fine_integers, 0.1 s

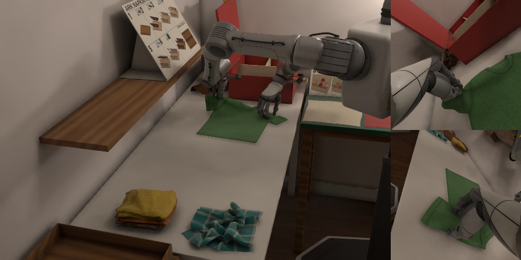R 588 -32 17, 0 3 -100, -2 100 3, 41, tips 14 20 134, 24 76 136, 6 78 135, -11 78 131. L 787 104 95, 20 1 -98, -70 70 -14, 0, tips 17 -43 135, 26 -55 136, 9 -55 136, -11 -51 131. Base. Camera -706 1358 888, 72 -53 -45, -61 -79 -4
58844,-3217,1738,-295,31374,480,4091,1353,2010,13445,2445,7649,13583,604,7793,13533,-1132,7797,13147,78680,10388,9461,-11352,27164,-970,0,1727,-4309,13458,2567,-5461,13589,908,-5546,13562,-1128,-5122,13145,0,0,0

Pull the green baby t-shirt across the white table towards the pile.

58799,-3194,1505,-305,31389,564,3098,1454,2560,13444,2445,6999,13582,604,7295,13533,-1132,7299,13148,78692,10403,9455,-11352,27165,-979,0,2258,-8510,11097,1832,-2924,12306,563,-4217,12806,-1128,-5115,13145,-2,4,4
